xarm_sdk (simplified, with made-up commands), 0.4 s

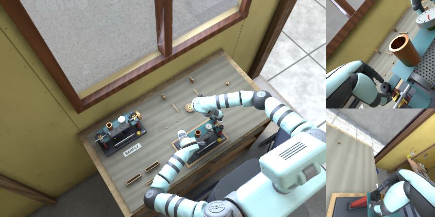R 439 -129 152, 0 0 -100, -66 -75 0, 15, tips 13 20 104, 13 59 105, 5 36 62. L 443 88 152, 0 -1 -100, -98 21 0, 15, tips 12 -20 104, 13 -59 105, 5 -36 62. Base. Camera 50 435 1609, 37 -22 -90, -56 -83 -3
right.set_servo_cartesian([439.1, -128.6, 151.8, -179.8, 0.0, -41.2])
right.set_gripper_position(160)
right.move_thumb(12.9, 19.9, 104.3)
right.move_index(12.8, 59.2, 105.3)
right.move_middle(5.4, 36.2, 62.3)
left.set_servo_cartesian([443.4, 88.4, 151.5, 179.9, -0.5, -102.0])
left.set_gripper_position(162)
left.move_thumb(12.0, -19.7, 104.2)
left.move_index(12.9, -59.2, 105.1)
left.move_middle(5.3, -36.2, 61.9)
base.move(0.0, 0.0, 0.0)

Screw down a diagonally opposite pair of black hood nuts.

right.set_servo_cartesian([439.3, -129.9, 151.1, -180.0, -0.2, -35.6])
right.set_gripper_position(166)
right.move_thumb(13.0, 19.7, 104.3)
right.move_index(12.7, 58.5, 105.3)
right.move_middle(5.4, 36.3, 62.2)
left.set_servo_cartesian([444.1, 87.6, 151.3, 180.2, 0.0, -96.2])
left.set_gripper_position(167)
left.move_thumb(12.1, -19.8, 104.2)
left.move_index(12.8, -58.6, 105.3)
base.move(0.0, -0.1, 0.0)
